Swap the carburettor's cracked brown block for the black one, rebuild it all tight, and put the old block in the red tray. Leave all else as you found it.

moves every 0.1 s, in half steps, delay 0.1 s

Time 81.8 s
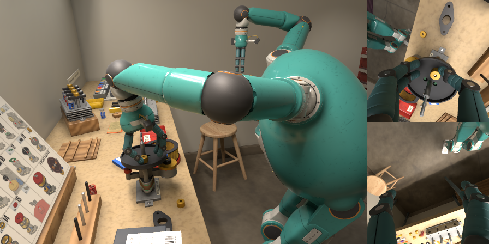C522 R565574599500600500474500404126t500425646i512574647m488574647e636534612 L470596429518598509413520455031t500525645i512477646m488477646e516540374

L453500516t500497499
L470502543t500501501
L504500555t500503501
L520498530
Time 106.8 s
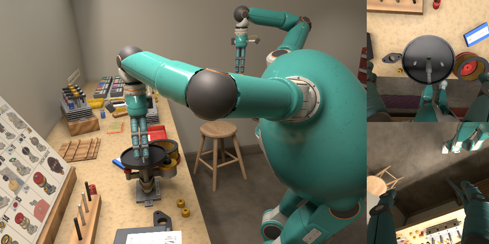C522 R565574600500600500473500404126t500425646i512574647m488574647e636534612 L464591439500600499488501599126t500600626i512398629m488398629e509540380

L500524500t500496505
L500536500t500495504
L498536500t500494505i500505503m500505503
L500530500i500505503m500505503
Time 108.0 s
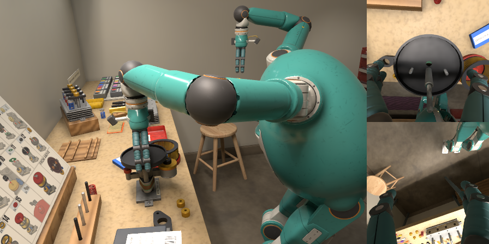C522 R565574600500600500473500404126t500425646i512574647m488574647e636534612 L464600440500600499488501599126t500587637i512411637m488411636e508542380

Li500513508m500509507
Lt500491506i500511507m500510507
Lt500491504i500510504m500511505
Lt500492502i500511502m500512503
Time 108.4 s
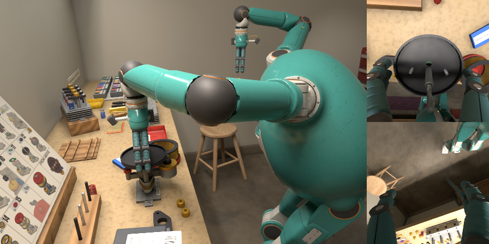C522 R565574600500600500473500404126t500425646i512574647m488574647e636534612 L464600440500600499488501599126t500578644i512423645m488421644e508542380

Lt500500499i500500501m500501500
Lt500497501i500502501m500502501
Lt500488505i500509504m500508504
Lt500482506i500515504m500514505
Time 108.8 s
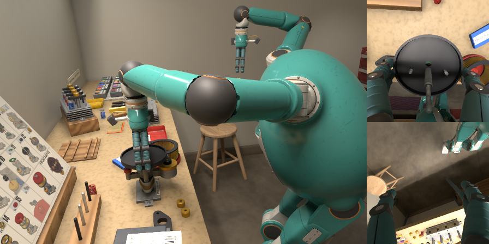C522 R565574600500600500473500404126t500425646i512574647m488574647e636534612 L464600440500600499488501599126t500576644i512427647m488427646e508542380

hold
Lt500477507i500519504m500519504
L500494500
L500482500t500477506e501488504
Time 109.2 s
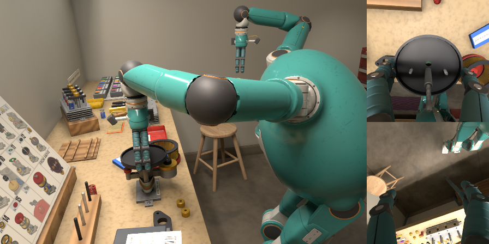C522 R565574600500600500473500404126t500425646i512574647m488574647e636534612 L464600440500600499488501599126t500575646i512430647m488430647e508542380

L500468502i500517503m500516503
L503456503
L507460519500502498500
L515472542500506498500
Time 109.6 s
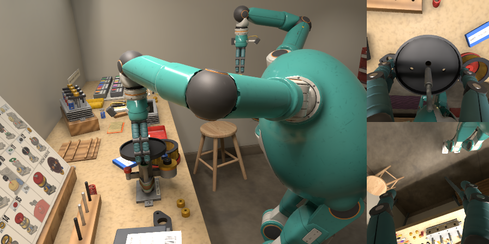C522 R565574600500600500473500404126t500425646i512574647m488574647e636534612 L464592441500600499489501599126t500574646i512429647m488429646e508539381

L523490566500512500500i500519504m500518504
L531502589500516500500
L535510603500516500500
L535518605500516500500e455498565
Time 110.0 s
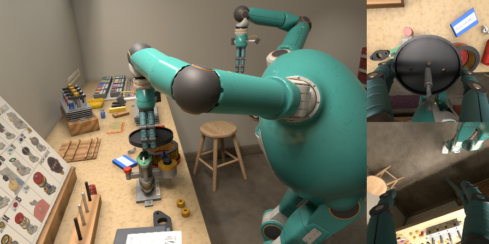C522 R565574600500600500473500404126t500425646i512574647m488574647e636534612 L470592459500600499499501600126t500574646i512429647m488429646e500539391

L534524601500516500500e458496571
L533528595502516500500
L529530579502514500500
L521528557502510500500
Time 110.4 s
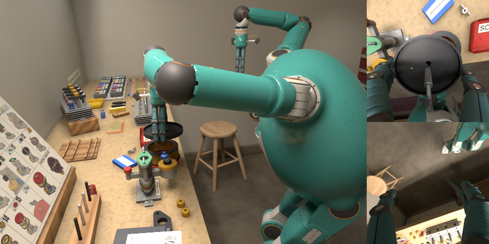C522 R565574600500600500473500404126t500425646i512574647m488574647e636534612 L477598480500600499511501599126t500574646i512429647m488429646e491540406

L513522534
L506518517500502500500
L502512508
Lt500479505i500520504
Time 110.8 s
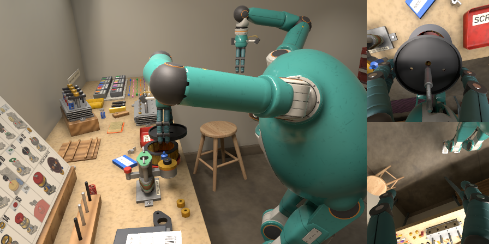C522 R565574600500600500473500404126t500425646i512574647m488574647e636534612 L479602485500600499513501599126t500574646i512429647m488429646e489542411

hold
hold
L488510501502500500500
L474522505
L465530507501498498500
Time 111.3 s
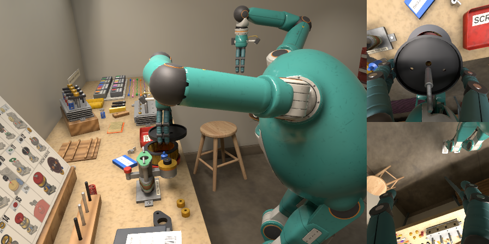C522 R565574600500600500473500404126t500425646i512574647m488574647e636534612 L477604485500600500513500599126t500574645i512430647m488429647e488543411

L463534509503498497500
L477536506
L492532502
L500524500500500500500
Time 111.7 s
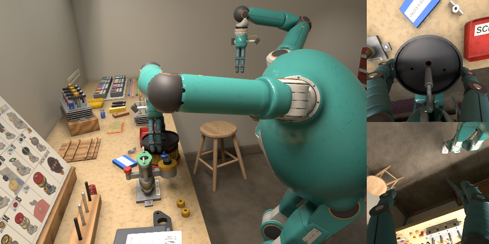C522 R565574600500600500473500404126t500425646i512574647m488574647e636534612 L471611487502600501512498599126t500574645i512430647m488429647e487548413

L500516500
hold
hold
hold
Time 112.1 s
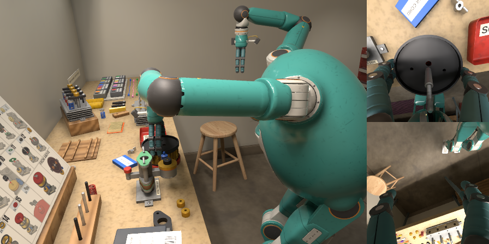C522 R565574600500600500473500404126t500425646i512574647m488574647e636534612 L471614486502600501512499599126t500574645i512430647m488430647e486549413

L502500500t500484505i500514504m500513504
Lt500495502i500505502m500504502
L500500500t500501500i500499500m500499500
Lt500502499i500498500m500498500
Lt500503499i500497500m500497500
Lt500503498i500496499m500496499
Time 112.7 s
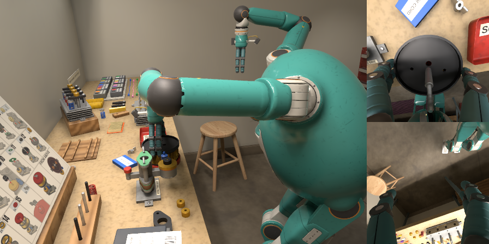C522 R565574600500600500473500404126t500425646i512574647m488574647e636534612 L471614486502600501512499599126t500577645i512428646m488427646e486549413

Lt500509494i500490494m500490494
Lt500507496i500491495m500491495
Lt500505497
hold
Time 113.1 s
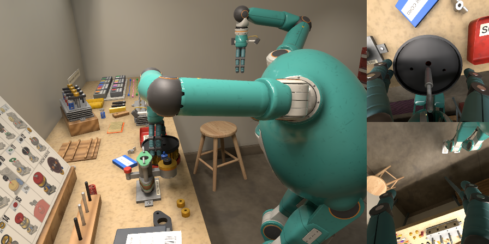C522 R565574600500600500473500404126t500425646i512574647m488574647e636534612 L471614486502600501512498599126t500584640i512419642m488418642e487549413

Lm500499499
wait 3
L500498500
L500486500e502486501
L500472500
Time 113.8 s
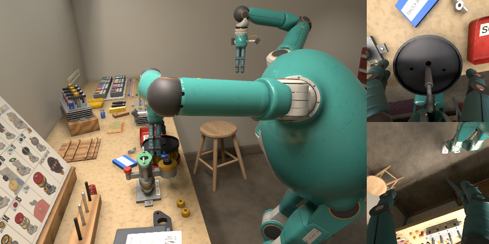C522 R565574600500600500473500404126t500425646i512574647m488574647e636534612 L471614486502600501512498599126t500585640i512417642m488417641e487548413

L500466500
L500468500
L500480500
L500492500
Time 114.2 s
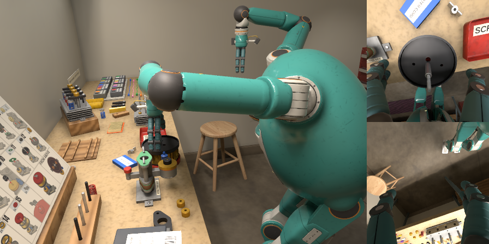C522 R565574600500600500473500404126t500425646i512574647m488574647e636534612 L471607486502600501512498599126t500585640i512417642m488417641e487545413

hold
hold
L500480500t500495504i500505503m500504503
L500456500t500487506i500512505m500512506
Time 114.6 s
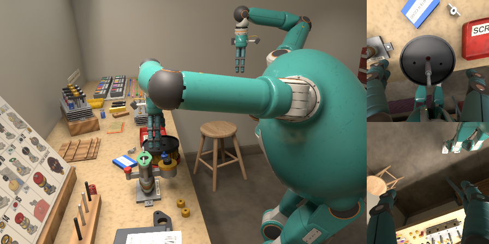C522 R565574600500600500473500404126t500425646i512574647m488574647e636534612 L471605486502600501512498599126t500584640i512418642m488417641e488544413

L501438496500496500500t500486505i500512505
L499432488500488500500t500487503i500511503m500512504
L494438470498468499500t500494501i500511501m500511501
L492452453498446499500t500499500i500513500m500512500
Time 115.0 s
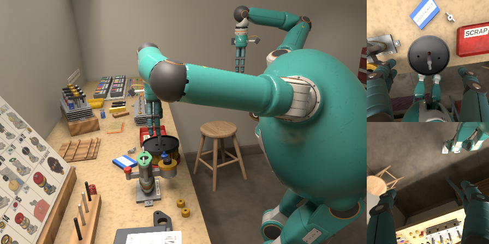C522 R565574600500600500473500404126t500425646i512574647m488574647e636534612 L471591483502600501500499600120t500569646i512432647m488431647e490538411

L489466439498432499500t500500499i500512500m500511500e527474454
L488474431498426499500t500495500i500512500m500511500
L488480431498422500500t500490500i500512500m500512500
L487488431498422500500t500489500i500512500m500511500
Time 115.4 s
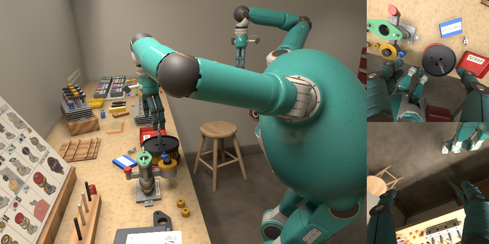C522 R565574600500600500473500404126t500425646i512574647m488574647e636534612 L468585469501600501448500585101t500565646i512447647m488445647e496534400

L487492431498424499500t500490500i500512500m500511500
L487496431498424499500t500491500i500512500m500512500
L489502433498422500500t500491500i500510500m500512500
L489508433496422501500t500491500i500505500m500505500
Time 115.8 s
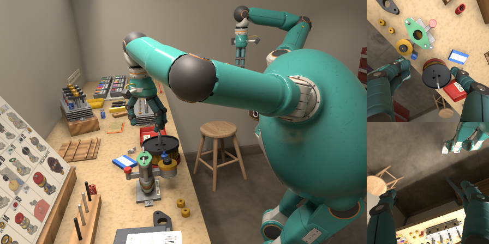C522 R565574600500600500473500404126t500425646i512574647m488574647e636534612 L466584454501600500409501542076t500553646i512461647m488459647e503535389

L488516435498428500500t500490500i500504500m500505500
L488524443498436500500t500490500m500503500e525506469
L491534457498450500500t500490500e521504476
L495536472500468500500t500499500i500503500m500503500
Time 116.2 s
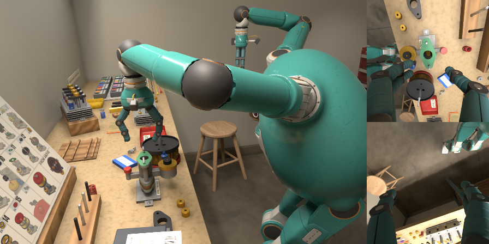C522 R565574600500600500473500404126t500425646i512574647m488574647e636534612 L463589442500600499400500495061t500541646i512464647m488463647e508536382

L498528486500484500500t500494499i500507499m500508499
L499520494t500498500i500502500m500502500
Lt500489499i500505499m500506499
L500502500500500500500t500499500i500496500m500497500
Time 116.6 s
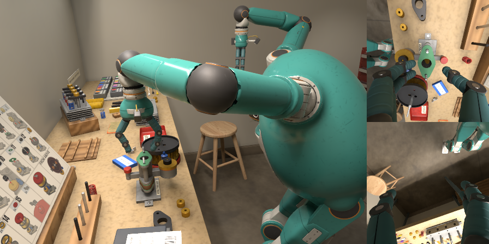C522 R565574600500600500473500404126t500425646i512574647m488574647e636534612 L463594440500600499401500488052t500537645i512468646m488468646e509537381

hold
Lt500503500
L500504500
L500520502
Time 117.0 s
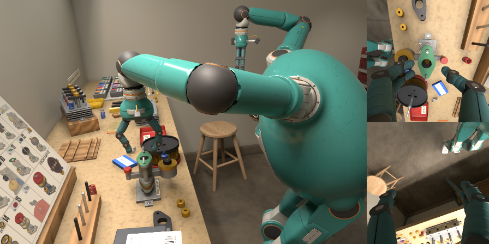C522 R565574600500600500473500404126t500425646i512574647m488574647e636534612 L463594440500600499401500488054t500536645i512465646m488465646e509537381

L502536501
L502544501
L500544500
L500532500
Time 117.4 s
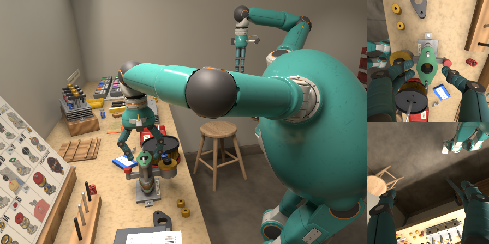C522 R565574600500600500473500404126t500425646i512574647m488574647e636534612 L463603440500600499401500488055t500537645i512465646m488465646e508540381

L500518500
L500508500
hold
L500500500
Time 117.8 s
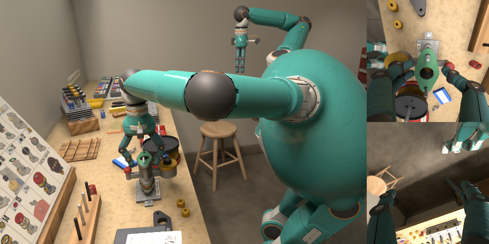C522 R565574600500600500473500404126t500425646i512574647m488574647e636534612 L463605440500600499401500488054t500537645i512465646m488465646e508540380

hold
Lt500496500i500504500m500504500
Lt500488500i500511500m500512500
Li500512500
Lt500499500i500501500m500501500
Lt500493498i500505499m500505499
Lt500482494i500513497m500514496
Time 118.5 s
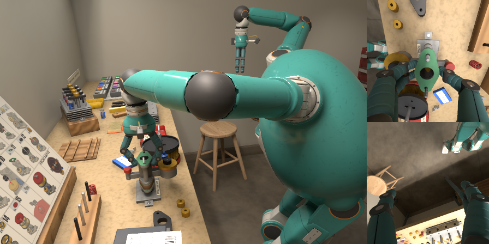C522 R565574600500600500473500404126t500425646i512574647m488574647e636534612 L464605440500600499401500488039t500529645i512472646m488473647e508540380

Lt500469487i500524492m500525492
Lt500471487i500523492m500524491
Lt500471487i500523492m500525491
Lt500473488
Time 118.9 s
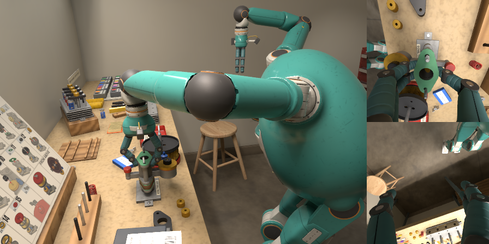C522 R565574600500600500473500404126t500425646i512574647m488574647e636534612 L463606440500600499401500488030t500523644i512477646m488476646e508540380

Li500522493m500523492
Lt500474489i500521493
hold
hold
Li500520493m500522492
Lt500475490m500522493
L500494500
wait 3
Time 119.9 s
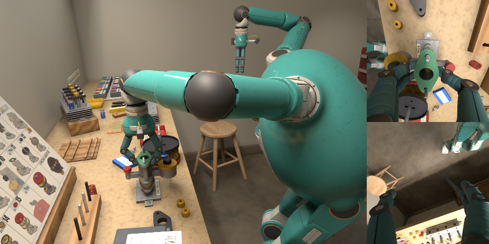C522 R565574600500600500473500404126t500425646i512574647m488574647e636534612 L463605440500600499401500488030t500524644i512476646m488476646e508540380

L500488502501500496500
L499480502500500492500t500476491i500519494m500521493
L499472502
L500466502
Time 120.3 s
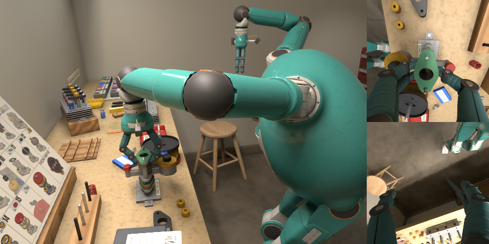C522 R565574600500600500473500404126t500425646i512574647m488574647e636534612 L463602440504600499401504488030t500523644i512476646m488476646e507540381

L502454500
L502446500t500478491i500518494m500520493
L500444502m500519493
L500446502t500479492i500517495m500519494e500482508
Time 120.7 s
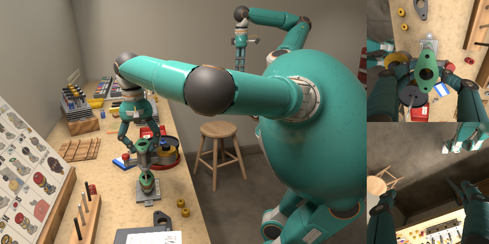C522 R565574600500600500473500404126t500425646i512574647m488574647e636534612 L463592440503600499401503488030t500524644i512476646m488476646e508537382

L500446502e502480508
L500450500
L502458500
L500466500
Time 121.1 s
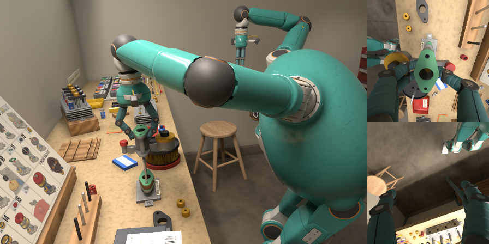C522 R565574600500600500473500404126t500425646i512574647m488574647e636534612 L463582440504600499401503488030t500524644i512476646m488476646e508534383

L500480500
Lt500480493m500518494
Li500516495
hold
L500498500501500498500
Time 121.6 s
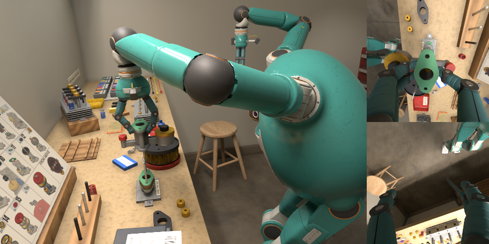C522 R565574600500600500473500404126t500425646i512574647m488574647e636534612 L463579440504600499401503488030t500524644i512476646m488476646e508534384

hold
L495492503500498498500
L485482506500492500500
L468476512500484500500
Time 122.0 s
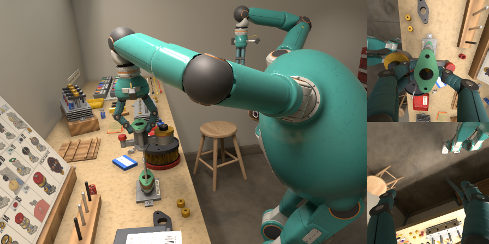C522 R565574600500600500473500404126t500425646i512574647m488574647e636534612 L462578441504600499401504485030t500524644i512476646m488476646e507533385

L453480516500474500500
L439488522500468500500
L430496524500462500500
L424500526500460502500
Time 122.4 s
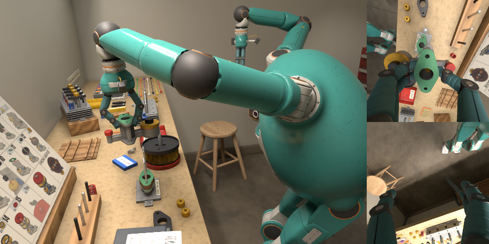C522 R565574600500600500473500404126t500425646i512574647m488574647e636534612 L449576445504600500407504463030t500524644i512476646m488476646e500533394

L423506528500460502500e466498562
L423512528500460502500
L422518526500458500500
L424530526500460500500
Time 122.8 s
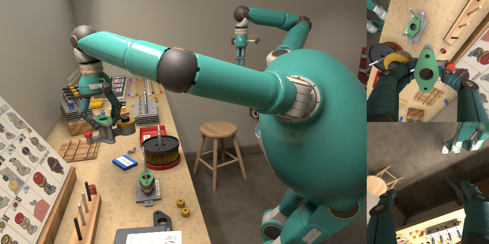C522 R565574600500600500473500404126t500425646i512574647m488574647e636534612 L432579451503600501423503436030t500524644i512476646m488476646e492534410

L430542524500464502500
L447552518500472502500
L468562510500482502500
L484572504500490502500
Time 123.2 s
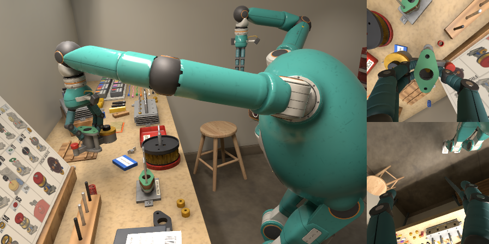C522 R565574600500600500473500404126t500425646i512574647m488574647e636534612 L420590455502600501438502421030t500524644i512476646m488476646e486541422

L494582501
L500584500t500481493
L502580500
L500568500
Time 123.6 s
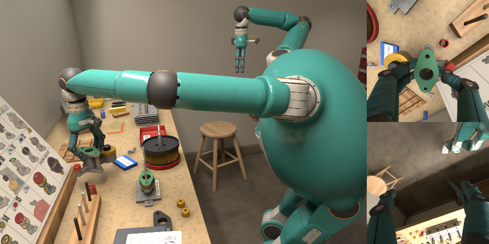C522 R565574600500600500473500404126t500425646i512574647m488574647e636534612 L419609455501600501440502420030t500524644i512476646m488476646e485549419

L500552500
L500536500
L502522500
L502510501
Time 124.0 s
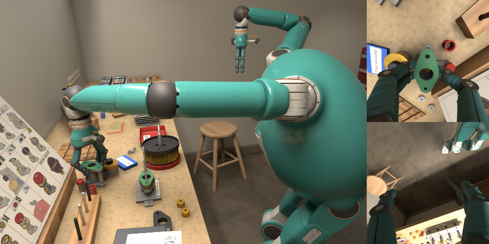C522 R565574600500600500473500404126t500425646i512574647m488574647e636534612 L419619455501600501440502420030t500524644i512476646m488476646e484553419

hold
L500500500
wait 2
L500504500t500490498i500508498m500509498
Lt500499500i500501500m500501500
Lt500502500i500499500m500499500
Lt500502500i500497500m500497500
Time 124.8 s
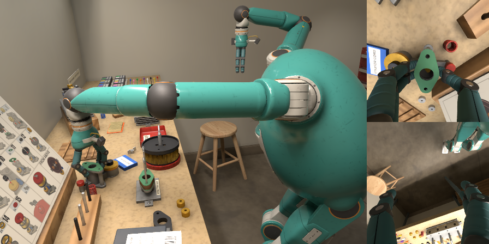C522 R565574600500600500473500404126t500425646i512574647m488574647e636534612 L419619455501600501440502420033t500526645i512475646m488475647e484554419

L500502500t500503500i500496500m500496500
Lt500508500i500491500m500491500
Lt500511500i500489500m500489500
hold
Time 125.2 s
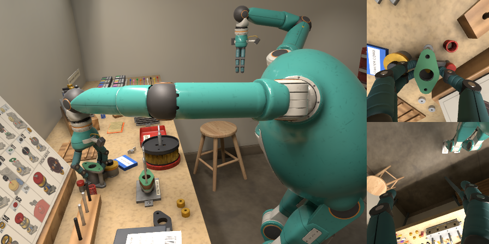C522 R565574600500600500473500404126t500425646i512574647m488574647e636534612 L419619455501600502440502420047t500532645i512468646m488468647e484554419

Lm500495500
Lt500503501
Lt500503501
Lt500504501
L500492498
